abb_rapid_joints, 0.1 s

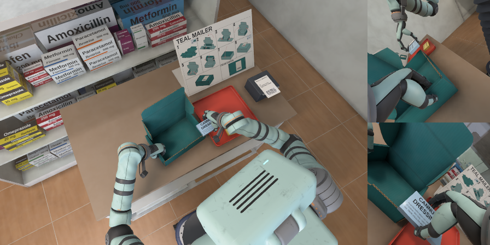R joints 38 38 -24 127 65 -119 83, 486 -164 829, 1 0 -100, 99 12 1, 54, tips 13 8 105, 18 74 105, 3 74 105. L joints 39 27 -19 104 94 -103 -5, 480 90 777, 0 -3 -100, -18 98 -3, 5, tips 13 -29 104, 19 -45 105, 3 -46 105. Torso joints 172. Base. Camera 177 127 1719, 38 -20 -91, -46 -89 0
T_ROB_R: MoveAbsJ [37.6,37.7,-24.1,127.0,65.4,-118.8,82.7], vmax, fine, tool0;
T_ROB_R: g_MoveTo 53.5;
T_ROB_R: Set_thumb [12.6,8.0,104.6];
T_ROB_R: Set_index [17.9,74.2,105.3];
T_ROB_R: Set_middle [3.3,74.0,104.8];
T_ROB_L: MoveAbsJ [39.0,27.0,-18.9,103.9,94.4,-103.2,-4.6], vmax, fine, tool0;
T_ROB_L: g_MoveTo 4.6;
T_ROB_L: Set_thumb [13.3,-28.6,104.0];
T_ROB_L: Set_index [18.7,-45.5,105.3];
T_ROB_L: Set_middle [3.3,-46.2,105.1];
Set_torso [171.8];
Set_base [0.0,0.0,0.0];

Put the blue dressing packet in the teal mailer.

T_ROB_R: MoveAbsJ [42.3,30.6,-30.9,125.7,64.3,-126.2,90.8], vmax, fine, tool0;
T_ROB_R: g_MoveTo 38.9;
T_ROB_R: Set_thumb [12.8,16.5,104.3];
T_ROB_R: Set_index [17.9,69.1,105.4];
T_ROB_R: Set_middle [3.3,70.4,104.4];
T_ROB_L: g_MoveTo 0.0;
T_ROB_L: Set_thumb [15.7,-45.5,97.9];
T_ROB_L: Set_index [16.9,-36.8,101.8];
T_ROB_L: Set_middle [3.8,-39.0,101.5];
Set_base [0.1,-0.1,0.0];
